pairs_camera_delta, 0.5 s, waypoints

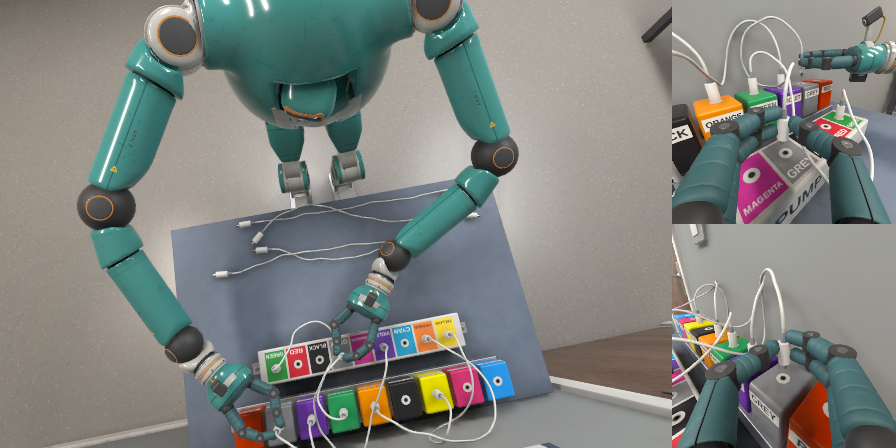R -117 380 765, 77 61 -17, -63 72 -30, 7, tips 0 -13 145, 12 9 146, -12 13 146. L 16 268 856, -48 85 -22, -87 -44 22, 7, tips 0 12 144, 12 -10 146, -12 -13 146. Base. Camera 992, 0 -26 -97

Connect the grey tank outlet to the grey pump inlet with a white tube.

R: position x=-2 y=+6 z=+13 rotation rx=+2.5 ry=+2.8 rz=-1.3 grip=-7 thumb thumb_x=+0 thumb_y=+15 thumb_z=-7 index index_x=+0 index_y=-12 index_z=-5 middle middle_x=+0 middle_y=-13 middle_z=-5 | L: position x=-2 y=+3 z=+10 rotation rx=+1.3 ry=-3.5 rz=+1.5 grip=-7 thumb thumb_x=+0 thumb_y=-15 thumb_z=-7 index index_x=+0 index_y=+12 index_z=-5 middle middle_x=+0 middle_y=+13 middle_z=-5 | base forward=+0 left=+0 turn_left=+0.0
